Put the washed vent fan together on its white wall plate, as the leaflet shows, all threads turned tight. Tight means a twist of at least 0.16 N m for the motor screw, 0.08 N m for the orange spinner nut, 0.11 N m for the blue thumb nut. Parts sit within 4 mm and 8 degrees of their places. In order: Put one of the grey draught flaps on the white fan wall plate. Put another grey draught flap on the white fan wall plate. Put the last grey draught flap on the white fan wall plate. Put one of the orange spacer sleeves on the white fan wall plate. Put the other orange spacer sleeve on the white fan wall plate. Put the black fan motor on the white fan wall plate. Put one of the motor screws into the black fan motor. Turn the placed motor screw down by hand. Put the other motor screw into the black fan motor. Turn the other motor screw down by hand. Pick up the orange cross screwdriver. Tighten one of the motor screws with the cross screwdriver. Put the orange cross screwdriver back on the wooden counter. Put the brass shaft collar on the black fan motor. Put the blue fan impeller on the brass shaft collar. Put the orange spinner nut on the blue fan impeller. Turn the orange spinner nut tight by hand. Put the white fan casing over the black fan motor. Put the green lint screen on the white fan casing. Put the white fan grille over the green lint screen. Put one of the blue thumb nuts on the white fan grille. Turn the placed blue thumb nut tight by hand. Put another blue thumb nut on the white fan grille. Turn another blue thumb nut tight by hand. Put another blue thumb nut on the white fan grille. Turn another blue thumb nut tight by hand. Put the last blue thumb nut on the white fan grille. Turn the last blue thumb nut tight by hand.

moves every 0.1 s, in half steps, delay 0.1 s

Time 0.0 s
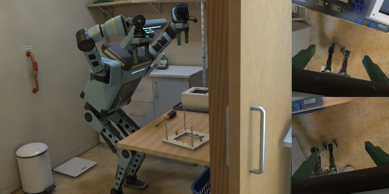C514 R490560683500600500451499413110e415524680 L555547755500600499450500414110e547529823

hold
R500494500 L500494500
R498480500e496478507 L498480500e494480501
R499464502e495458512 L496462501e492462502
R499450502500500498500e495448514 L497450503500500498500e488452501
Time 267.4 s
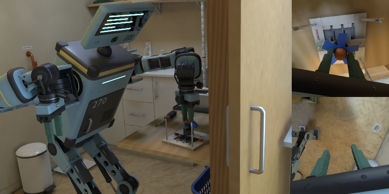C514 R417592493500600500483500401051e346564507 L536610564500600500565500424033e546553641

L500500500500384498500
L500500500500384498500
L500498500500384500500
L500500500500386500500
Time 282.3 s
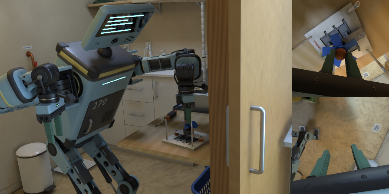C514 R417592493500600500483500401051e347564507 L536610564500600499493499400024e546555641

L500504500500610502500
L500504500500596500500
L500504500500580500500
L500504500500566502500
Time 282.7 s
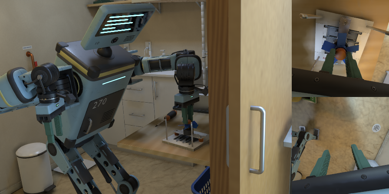C514 R417592493500600500483500401051e347564507 L536610564500600500419500441025e547557641

L500504500502546501500
L500502500502522500500
hold
hold
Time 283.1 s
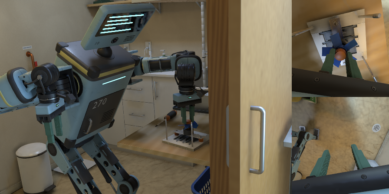C514 R417592493500600500483500401051e347564507 L536610564500600500407500464025e546557640

L500502500500524500500
L500502500500544500500
L500502500500534500500
L500502500500514500500
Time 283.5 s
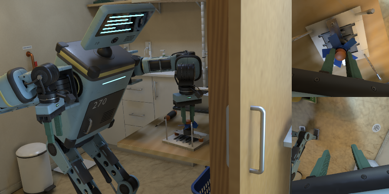C514 R417592493500600500483500401051e347564507 L536610564500600500402500482024e546558640

hold
hold
L500502500500502500510
L500502500500502500509
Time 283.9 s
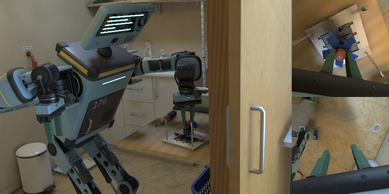C514 R417592493500600500483500401051e347564507 L536610564500600500401500484025e546558640

hold
hold
L500498500500476500500
L500498500500434500500e499488502
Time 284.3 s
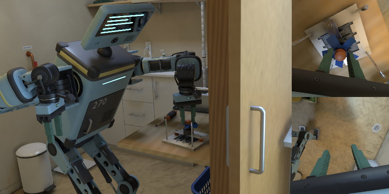C514 R417592493500600500483500401051e347564507 L536611564500600500401500483033e546558641

Re498502500 L500498500500404500500
L500498500500394498500
L499504502500396500500e500492502
L500496500500394498500
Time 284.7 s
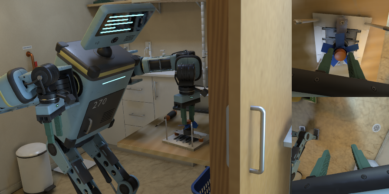C514 R417592494500600500483500401051e347564507 L536611564500600500428500431033e546557641

L502500500500392500500
L500500500500394500500
L500500500500418500467
L500500500500460500500
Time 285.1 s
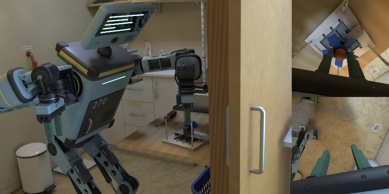C514 R417592493500600500483500401051e346564507 L536610564500600500506500400033e546555641

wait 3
L500502500
hold
hold
L500502500500524500500
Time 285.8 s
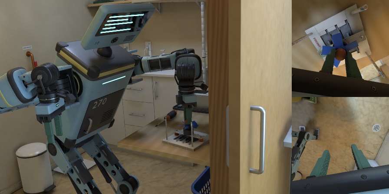C514 R417592493500600500483500401051e346564507 L536610564500600500516500401024e546555641

L500502500500544500500
L500502500500534500500
hold
hold
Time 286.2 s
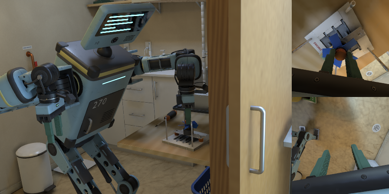C514 R417592493500600500483500401051e346564507 L536611564500600500496500400025e546555641

L500502500500504500510
L500502500500504500509
hold
hold
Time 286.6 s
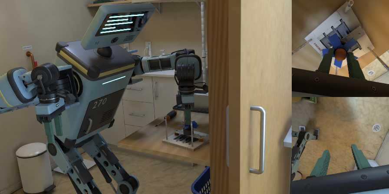C514 R417592493500600500483500401051e346564507 L536611564500600500495500400033e546555641

hold
hold
L500484500
L495468503500500500517
L473456517
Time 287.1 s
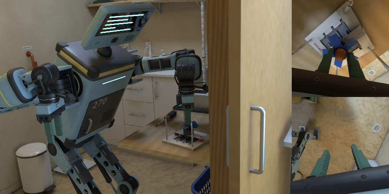C514 R417592493500600500483500401051e346564507 L536609564500600500494500400035e546554641

L449454536
L432464557e509472537
L433480577500498500500e513474552
L465486598500494502500
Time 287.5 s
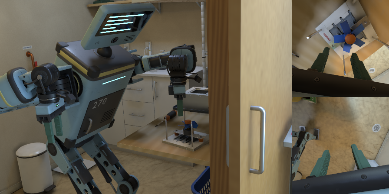C514 R417592493500600500483500401051e347564507 L525601573500600500494500400050e548548649

L507486610500488502500
L539488612500480502500
L556488605502474501500
L563488600502468501500e502500613
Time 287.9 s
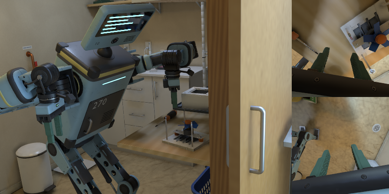C514 R417592494500600500483500401051e347565507 L527598596500600499505499400050e552548672

L568488598502464500500e495502617
L568488598500462500500e487508611
L568490598502462500500e481512604
L570490598502460500500e475512597
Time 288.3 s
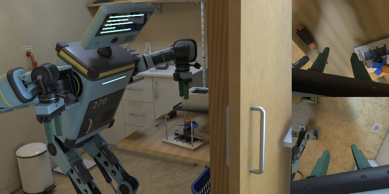C514 R417592493500600500483500401051e346564507 L542595617500600499531499405050e550549696

L570490598502458500500e470512592
L570488598500458500500
L568490598500460500500
L570494596502462500500
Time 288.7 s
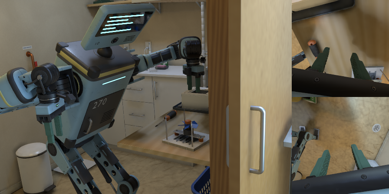C514 R417592493500600500483500401051e347564507 L557593638500600499559499419050e543553715

L570498596502464500500
L568502596502468500500
L568506596502472500500
L565514591502478500500
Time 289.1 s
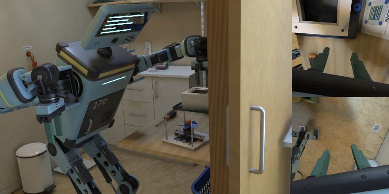C514 R417592493500600500483500401051e347564507 L570592656500600500576500435050e538556724

L558522582500484500500e474508529
L542534559500490500500
L528538536
L513528517501500498500
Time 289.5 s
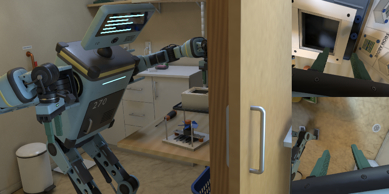C514 R417592494500600500483500401051e347564507 L583598674499600500584501445050e532559731

hold
hold
hold
hold
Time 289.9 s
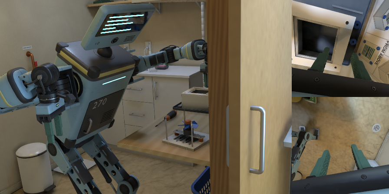C514 R417592493500600500483500401051e347564507 L584601675500600500583500445050e532560731

hold
L500514500
L500530500
L500540502
L502542500
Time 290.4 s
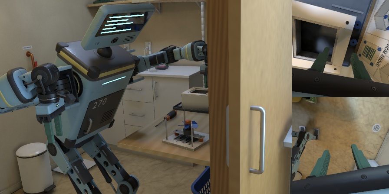C514 R417592493500600500483500401051e347564507 L584605675500600500583500445050e532561732

L500536500
L500528500
L500516500
L500506500
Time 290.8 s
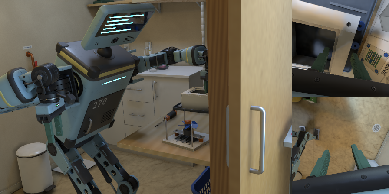C514 R417592493500600500483500401051e347564507 L584611675500600500584500445050e531562732

hold
L500500500500500500460
L500500500500500500460
L500500500500500500460
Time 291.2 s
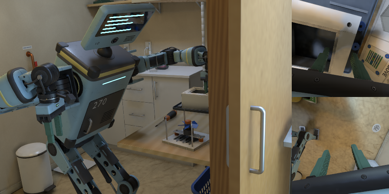C514 R417592493500600500483500401051e347564507 L584612675500600500584500445035e531562732

L500500500500500500465
hold
hold
L500480500
L497460495
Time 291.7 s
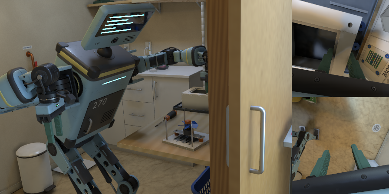C514 R417592493500600500483500401051e347564507 L584612675500600500584500445034e531562732

L477450473
L452452448
L433454431
L424460420500502502500e518478475
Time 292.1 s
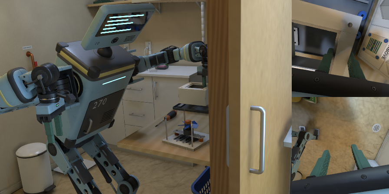C514 R417592493500600500483500401051e347564507 L577602668501600500584499445034e532561731

L420464415500510502500
L419466416500520502500
L416470414500532502500
L418470414499542502500
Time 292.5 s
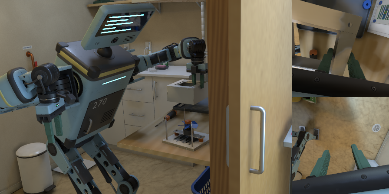C514 R417592493500600500483500401051e347564507 L560594650501600500578500437034e537556724

L418470414499550502500e533466436
L418470414500556502500e534460421
L418472414500560500500e532462413
L418472412499562502500e528464406
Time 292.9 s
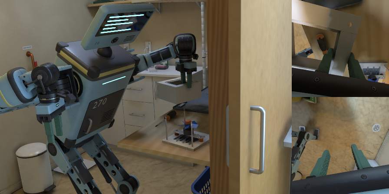C514 R417592493500600500483500401051e347564507 L542588632501600501548500412034e545549710

L418472414499564502500e522466399
L418472414500566502500e515464391
L420472413500566500500e508466386
L423472410500564500500e501472382
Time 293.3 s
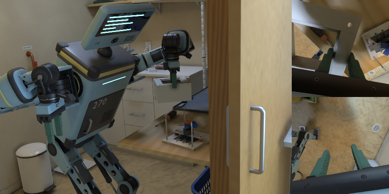C514 R417592493500600500483500401051e347564507 L523581611500600500496500400034e550540682

L435476401499562502500e492478378
L454482394500558502500e484484382
L489488391500554500500
L522496393500550500500
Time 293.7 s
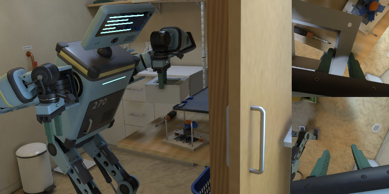C514 R417592493500600500483500401051e347564507 L512577592500600501458501409034e548536663

L549506411498540500500
L561510433498530499500
L557510457500518498500
L544508472500512498500
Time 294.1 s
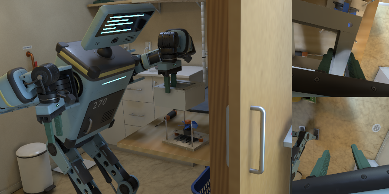C514 R417592493500600500483500401051e347564507 L523579574499600500433500425034e545541646

L526504487
hold
hold
hold
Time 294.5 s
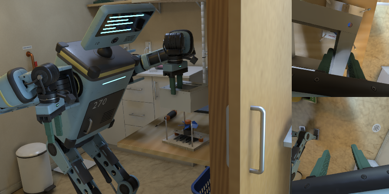C514 R417592493500600500483500401051e347564507 L526579572500600500432500427034e545542645

L499500473
L497500447
L495500431
L494502429e464492439
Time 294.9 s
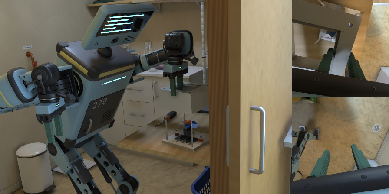C514 R417592493500600500483500401051e347564507 L526579565500600500432500427034e543542640

L494514437
L497528449
L499550471
L499564490
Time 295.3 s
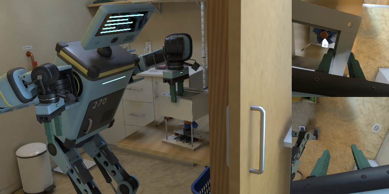C514 R417592493500600500483500401051e347564507 L525585552500600500432500427034e536544627

L500572502
L500568502
L500556500
L498542500
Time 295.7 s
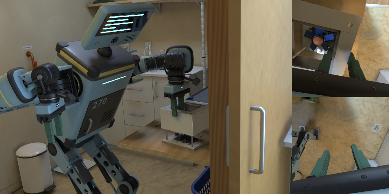C514 R417592493500600500483500401051e346564507 L525600552500600500432500427034e538551628

L499526502
L500514502
L500508500
L500510500502502500500
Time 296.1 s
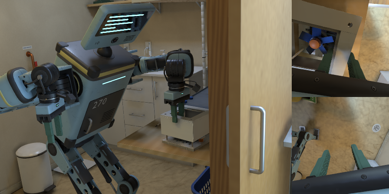C514 R417592493500600500483500401051e346564507 L525604552500600500432499427034e539553628

hold
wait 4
L498498500
hold
hold
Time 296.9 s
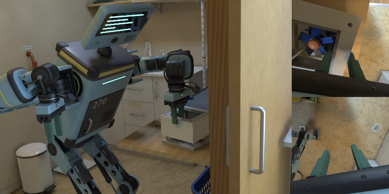C514 R417592493500600500483500401051e346564507 L525605552500600500431500427034e539554628

hold
L500512500
L500526500
L500530500
L500524500
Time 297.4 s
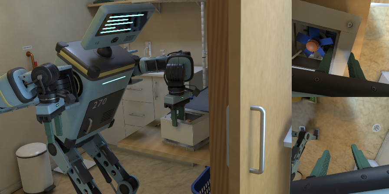C514 R417592493500600500483500401051e346564507 L525608552500600500431500427034e539556628

L500514500
hold
hold
L500502500500500500512
hold
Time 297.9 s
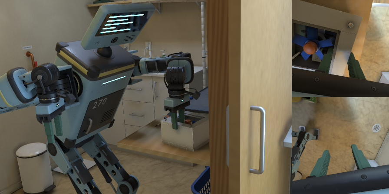C514 R417592493500600500483500401051e346564507 L525611552500600500431500427034e539557628

hold
hold
hold
hold
L500478500
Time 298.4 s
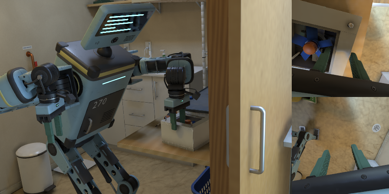C514 R417592493500600500483500401051e346564507 L525611552500600500431500427046e540557628

L494456501500500500482
L473442515
L451444535
L439456561e515464535
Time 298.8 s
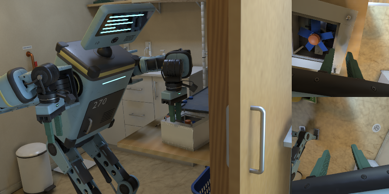C514 R417592493500600500483500401051e346564507 L521602554500600500431500427028e539553629

L445470584500498500500
L477484603500492502500
L512494612500486502500
L539498614502480501500
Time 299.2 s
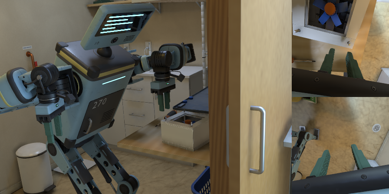C514 R417592493500600500483500401051e346564507 L513596573500600499434500425028e545548640

L552500613502474501500
L557502609502470501500e525506624
L559504609502468500500e515506624
L560502606502464500500e505506625
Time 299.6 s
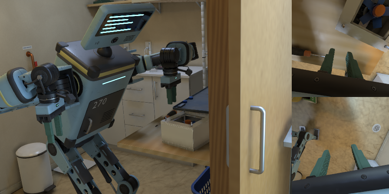C514 R417592493500600500483500401051e346564507 L524596597500600500450500414028e552549665

L562502606500462500500e495512625
L560502606500460500500e484512624
L560502606502460501500
L560502604502458501500
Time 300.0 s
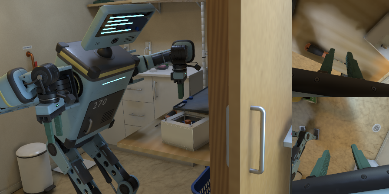C514 R417592494500600500483500401051e347565507 L537597619500600499476499403028e551551692

L560502604502456500500
L560504606502454500500
L560502604500454500500e451516589
L560502606500454500500e447512582
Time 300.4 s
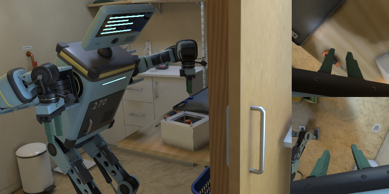C514 R417592493500600500483500401051e347565507 L550597642500600500509500400028e543556715

L562502606502454500500
L560504604502454500500
L560504606502454500500
L560502604501454498500
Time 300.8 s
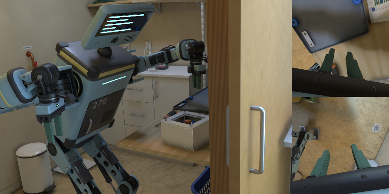C514 R417592493500600500483500401051e347564507 L565598667499600500546500411028e529561734

L560502604501456498500
L562504604502458500500
L562504604502458500500
L562504604502460500500
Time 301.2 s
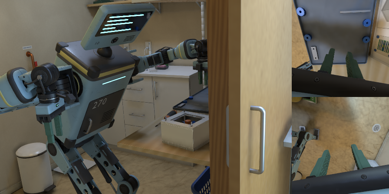C514 R417592493500600500483500401051e347564507 L576598687499600500569500428028e524563739

L560508606502462500500
L562512604501466498500
L561516602501468498500
L559522603501470498500
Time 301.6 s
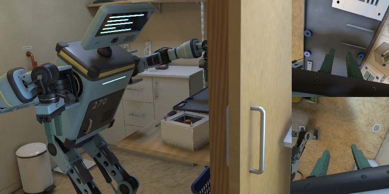C514 R417592493500600500483500401051e347564507 L591601713499600500588500452028e521564741

L559530601502474500500
L557542593500480500500
L553556586501486498500
L539568562501492498500
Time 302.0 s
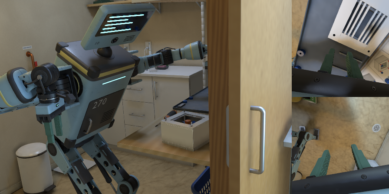C514 R417592493500600500483500401051e347564507 L602610733499600499594501467028e526564738

L524568537
L514544515
hold
hold
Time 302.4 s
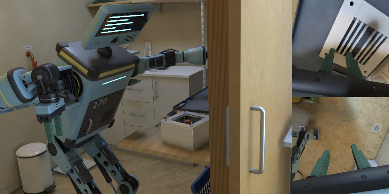C514 R417592493500600500483500401051e347564507 L605619738499600500595500468028e528566735

hold
L500500500
hold
B500501500
B500504500
